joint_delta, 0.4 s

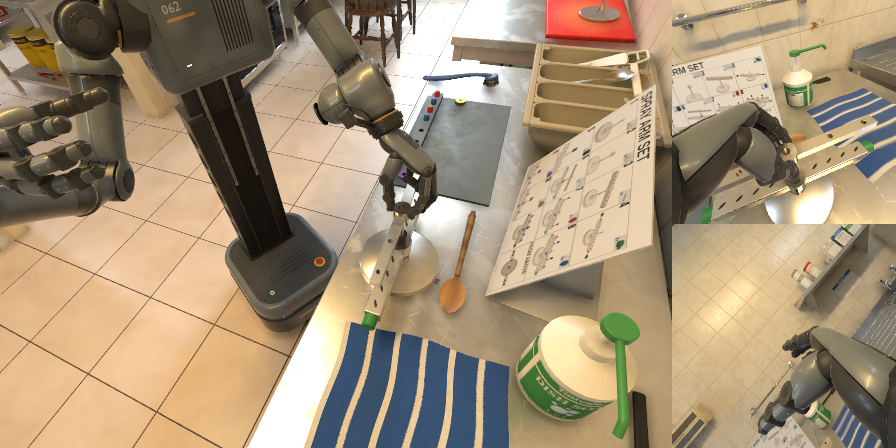R joints 15 23 32 107 -88 58 -143, 547 -279 1349, 30 95 11, 93 -32 18, 96, tips 17 -13 122, 29 106 123, 6 107 125, -18 107 121. L joints 30 20 -31 103 5 -83 81, 645 80 1039, 21 -37 -91, -86 -50 1, 24, tips 16 -25 124, 25 -65 125, 6 -65 124, -14 -43 56. Torso joints 746. Base. Camera 955 -247 1529, -56 33 -76, 59 80 -9

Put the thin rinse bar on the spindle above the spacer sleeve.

Rt500500500 L494501502499505509496485t505470490i499518494m500511495r500500500 B500500500
